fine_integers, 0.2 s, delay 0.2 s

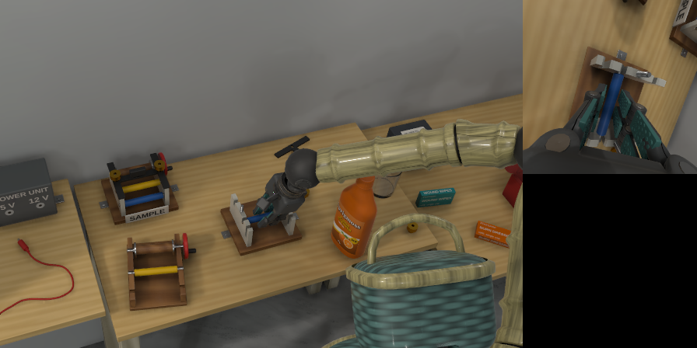R 682 165 71, 19 28 -94, 88 38 29, 23. Camera -385 256 1356, 68 -4 -73, 3 -100 8
68161,16518,7087,16576,25962,5334,2309

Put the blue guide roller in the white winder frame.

68172,16474,7175,16586,25956,5325,1010
